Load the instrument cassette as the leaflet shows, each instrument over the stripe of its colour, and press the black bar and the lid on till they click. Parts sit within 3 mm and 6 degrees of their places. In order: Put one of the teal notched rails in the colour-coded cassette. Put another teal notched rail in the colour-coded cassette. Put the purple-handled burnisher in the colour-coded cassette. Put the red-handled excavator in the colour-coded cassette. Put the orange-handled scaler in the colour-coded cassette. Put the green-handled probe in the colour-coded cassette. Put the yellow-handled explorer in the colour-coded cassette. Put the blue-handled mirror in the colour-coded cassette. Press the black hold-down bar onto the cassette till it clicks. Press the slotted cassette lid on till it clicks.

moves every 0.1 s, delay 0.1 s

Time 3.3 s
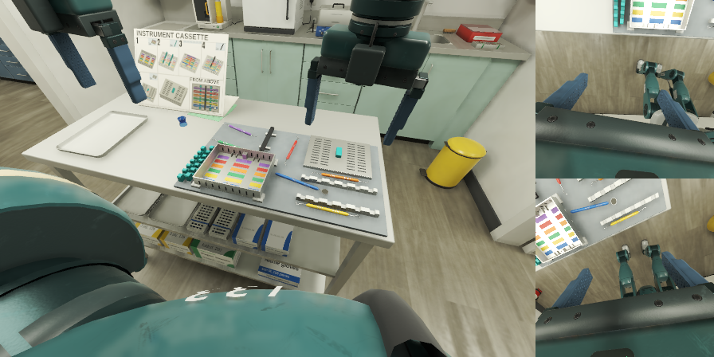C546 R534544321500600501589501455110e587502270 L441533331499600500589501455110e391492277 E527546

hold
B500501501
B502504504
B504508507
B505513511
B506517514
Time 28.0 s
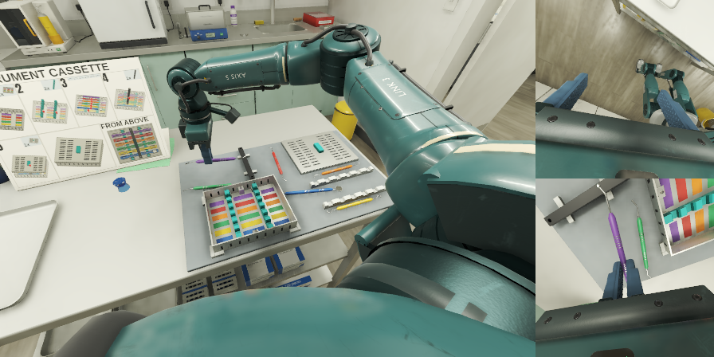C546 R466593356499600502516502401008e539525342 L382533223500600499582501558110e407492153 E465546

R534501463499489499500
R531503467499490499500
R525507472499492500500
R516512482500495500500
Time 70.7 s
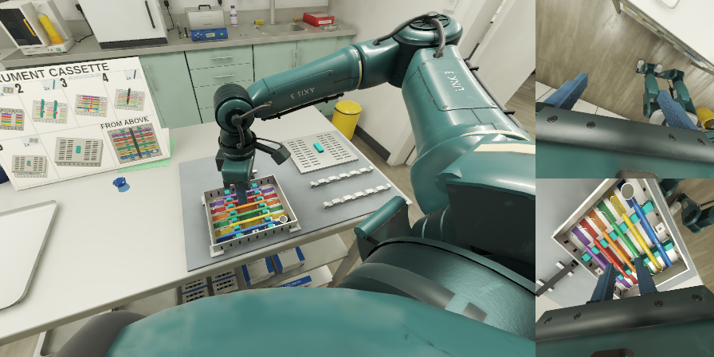C546 R488594333500600500481500402031e561522341 L382533223500600499582501558110e407492153 E465546

R497500537500528500500e499499500
R498500536500527500500e498497500
R497500536501527500500
R497500536500527500500
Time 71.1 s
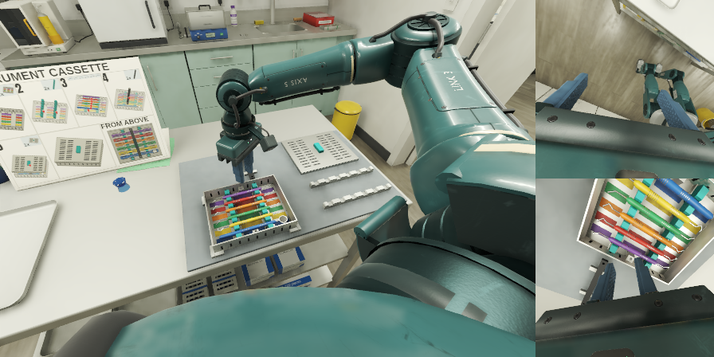C546 R487594349500600500442500419031e560522341 L382533223500600499582501558110e407492153 E465546

R497500537500527500500
R497501537501528500500
R497502535501527500500
R498503532500524500500
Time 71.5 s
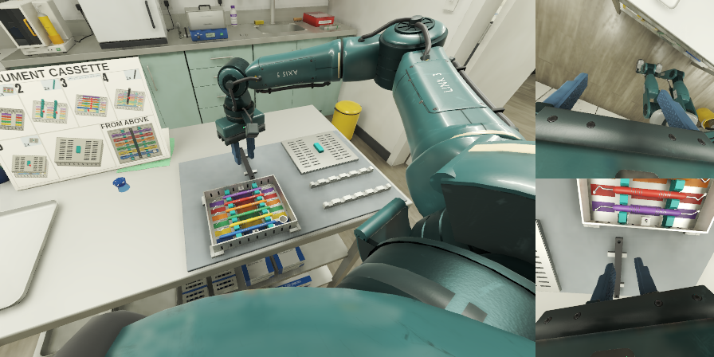C546 R486594365500600500414500450031e555524342 L382533223500600499582501558110e407492153 E465546

R498505524500518501500
R499507516501512501500
R500504508501506500500
R500502502
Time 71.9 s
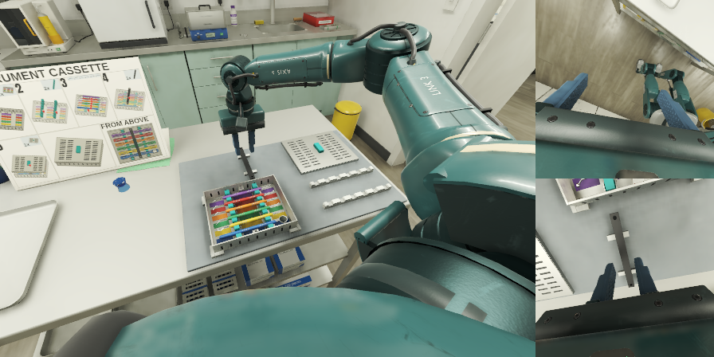C546 R486596373499600500405499468031e553525342 L382533223500600499582501558110e407492153 E465546

hold
R500500500
R500501500
R500508501
R500516501
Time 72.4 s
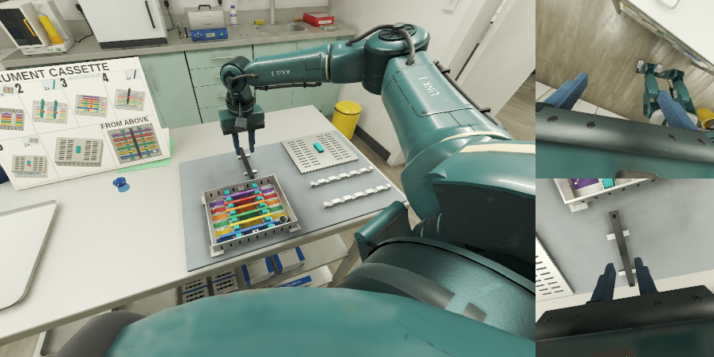C546 R486597373499600500405500468031e552526342 L382533223500600499582501558110e407492153 E465546

R500521501
R500521501
R500516500
R499511500
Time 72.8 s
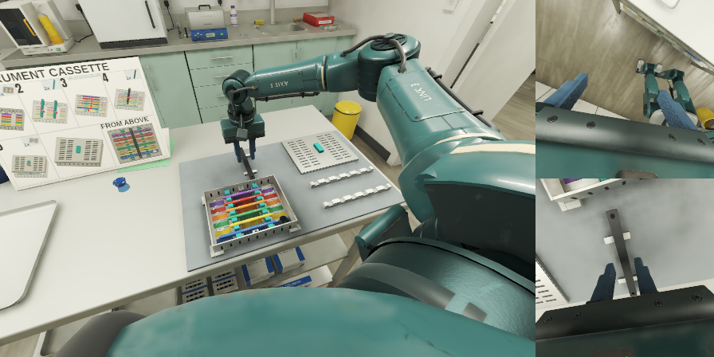C546 R486606374500600500405500468031e551530343 L382533223500600499582501558110e407492153 E465546

R500506500
hold
hold
R500499500500499500469
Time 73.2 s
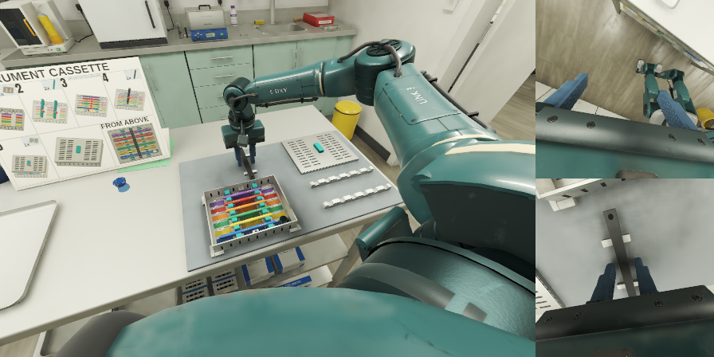C546 R486608374500600500405500468031e551531343 L382533223500600499582501558110e407492153 E465546

hold
hold
hold
R500499500
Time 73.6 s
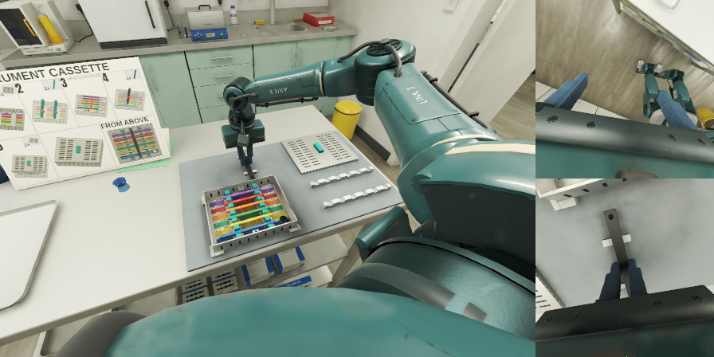C546 R486608374500600500406500467013e551531343 L382533223500600499582501558110e407492153 E465546

R500490500e501491499
R500480500
R500474497
R501473493
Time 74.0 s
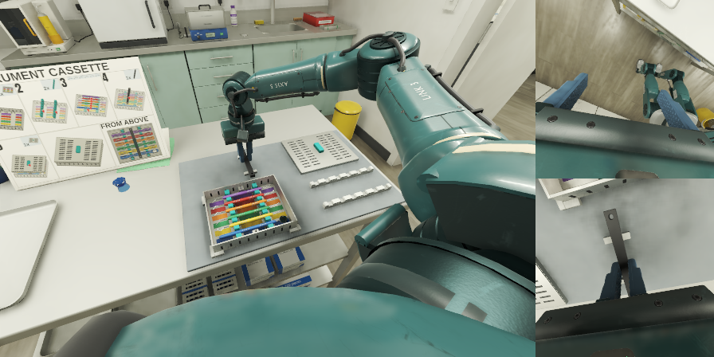C546 R486602374499600501406500467013e552526342 L382533223500600499582501558110e407492153 E465546

R502479481
R503487468501500500500
R504493457
R505497450501501500500
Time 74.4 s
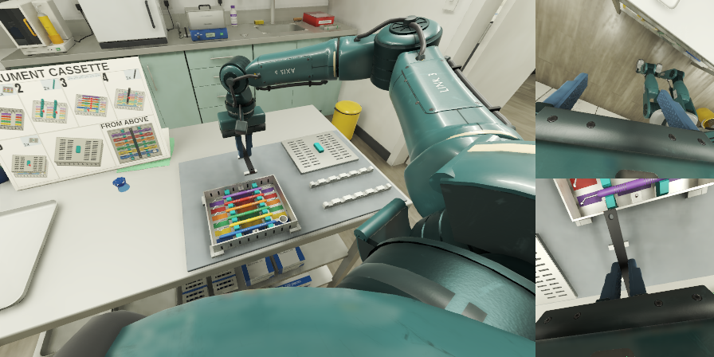C546 R487594363499600502406500467013e558522341 L382533223500600499582501558110e407492153 E465546

R505500447
R505501447500500500500
R505502450500500500500e504496499
R504504455500500500500e499496500
